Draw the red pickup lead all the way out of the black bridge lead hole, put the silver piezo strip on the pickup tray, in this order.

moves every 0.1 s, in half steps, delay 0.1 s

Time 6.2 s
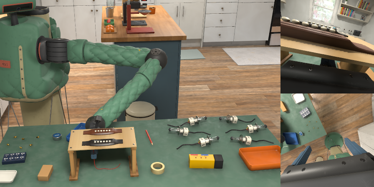C525 R334614583500600500401500510110e211577602 L457687513510503400400500490000e521641664

L499472502497500500500
L499472502
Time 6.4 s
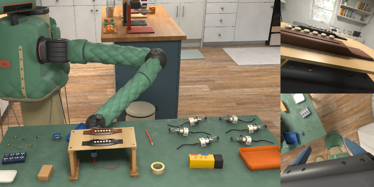C525 R334614583500600500401500510110e211577602 L457685513510502400400500490000e521641665

L499476502497500500500
L500480503
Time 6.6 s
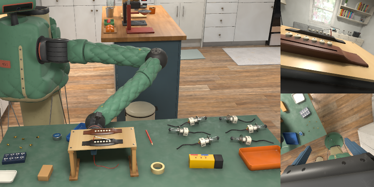C525 R334614583500600500401500510110e211577602 L457682513510501400400500490000e521641665

L500486503498500499500
hold
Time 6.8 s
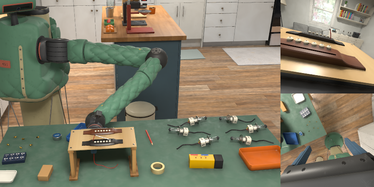C525 R334614583500600500401500510110e211577602 L458681513510500400400499490000e522641666

hold
hold
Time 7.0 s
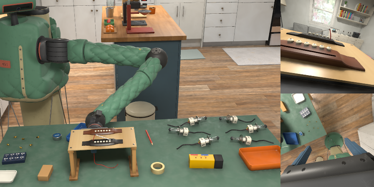C525 R334614583500600500401500510110e211577602 L458681513509500400400500491000e522641666

L497496503500500500515
hold
hold
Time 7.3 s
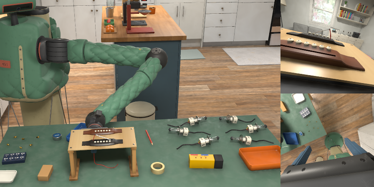C525 R334614583500600500401500510110e211577602 L457681513509500400400500491007e522641666

hold
hold
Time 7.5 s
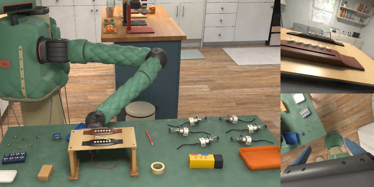C525 R334614583500600500401500510110e211577602 L457681513509500400400500491015e522641666

hold
hold
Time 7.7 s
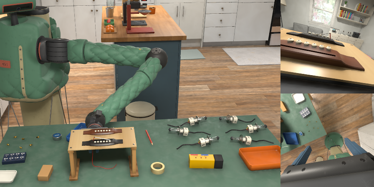C525 R334614583500600500401500510110e211577602 L458681513509500400400500491015e522641666

hold
hold
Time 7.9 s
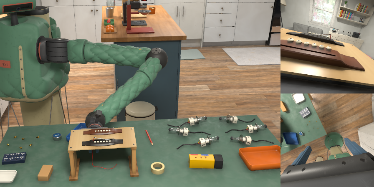C525 R334614583500600500401500510110e211577602 L458681513509500400400500491015e522641666

hold
hold
L498496506
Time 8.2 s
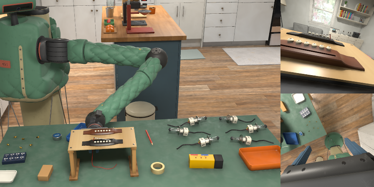C525 R334614583500600500401500510110e211577602 L457681513509500400400500491015e522641666

L497496513
L496498527
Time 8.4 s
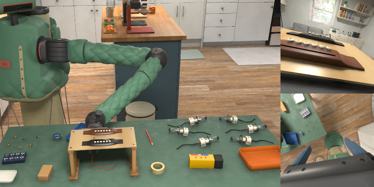C525 R334614583500600500401500510110e211577602 L457681513509500400400500491015e522641666

L493498546
L494500565502496504500
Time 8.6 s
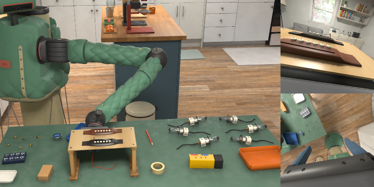C525 R334614583500600500401500510110e211577602 L457681516510500400400500490015e522642668

L493500575505494507500
L493500575510490510500
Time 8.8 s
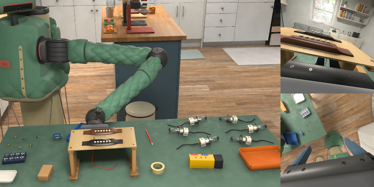C525 R334614583500600500401500510110e211577602 L457681522511501401401499489015e523643674

L494500570513486516500
L496498564516480521500
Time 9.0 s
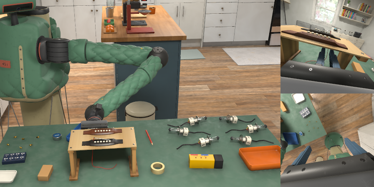C525 R334614583500600500401500510110e210577602 L456682530514505401401496486015e524644680

L497498557519478524500
L499492548521478525500
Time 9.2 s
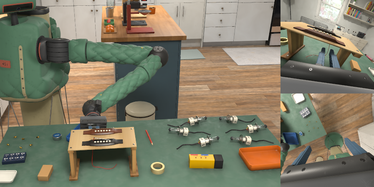C525 R334614583500600500401500510110e210577602 L456682537520511403403489479015e524644683

L500486538521478525500
L501478527521476525500
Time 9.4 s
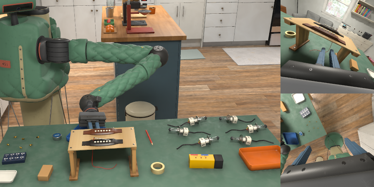C525 R334614583500600500401500510110e211577602 L456682542526521406406483470015e524645686

L504472517519476524500
L506466508519478524500
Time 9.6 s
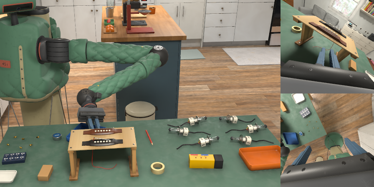C525 R334614583500600500401500510110e211577602 L456680545531531410411477461015e524644685

L506462502521478525500
L506460502521476525500
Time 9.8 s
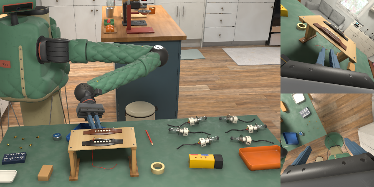C525 R334614583500600500401500510110e211577602 L457677546535540415417472452015e524644683

L506460502521476525500
L504462501521478525500
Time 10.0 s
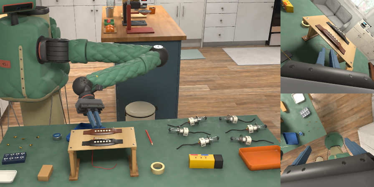C525 R334614583500600500401500510110e211577602 L458673546538549422424469443015e524642680

L504460501519478524500
L506460499519476524500
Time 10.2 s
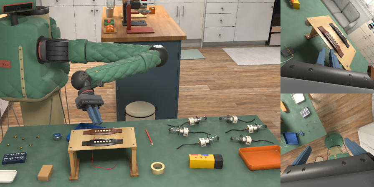C525 R334614583500600500401500510110e211577602 L459670546539559429432467435015e523641676

L503464497521476525500
L503472490521478525500
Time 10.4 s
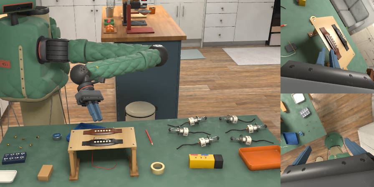C525 R334614583500600500401500510110e211577602 L459666545539567437441466427015e523639672

L504476480519478524503
L503484468519476524500
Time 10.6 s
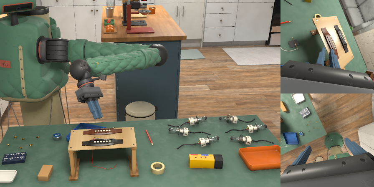C525 R334614583500600500401500510110e211577602 L460663544537575446450467420015e522637668

L500488462521476525500
L499492458521478525500e479466434
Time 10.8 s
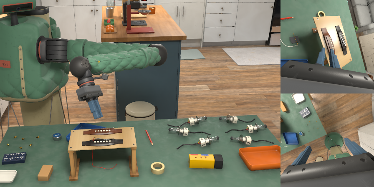C525 R334614583500600500401500510110e211577602 L460661541535582454460469414018e521634662

L500494456519478524500
L500490456519478524500
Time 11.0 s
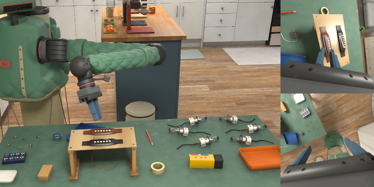C525 R334614582500600500401500510110e211577602 L460661536530588464470473408018e519631656

L499494458519478524500
L500492456519478524503
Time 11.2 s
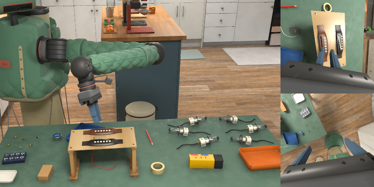C525 R334614583500600500401500510110e211576602 L461661531525593473480478405018e517628650

L500492456519478524500
L499490458519478524500
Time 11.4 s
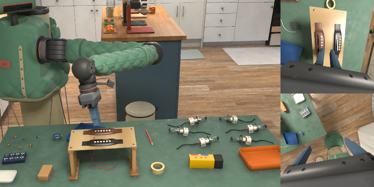C525 R334614583500600500401500510110e211576602 L461660526518597482490483402018e514626644

L497492459518478522500
L497492466513482519500
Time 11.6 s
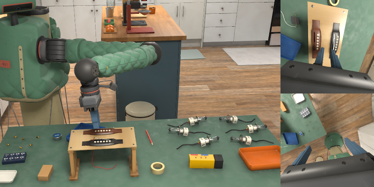C525 R334614583500600500401500510110e211576602 L461660522511599490499490400021e512624639

L497492475510488513500
L499492489506494508500
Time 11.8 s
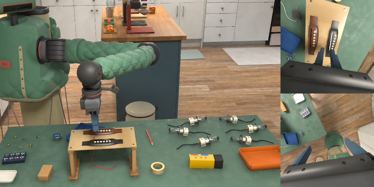C525 R334614582500600500401500510110e211576602 L461660517504600496507496400021e509623634

L498494496505496504500
hold
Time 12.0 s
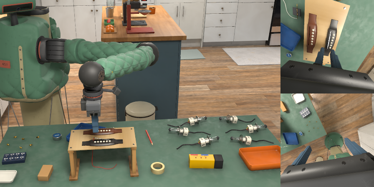C525 R334614583500600500401500510110e211576602 L461659515500600499509499400021e508623632

hold
hold
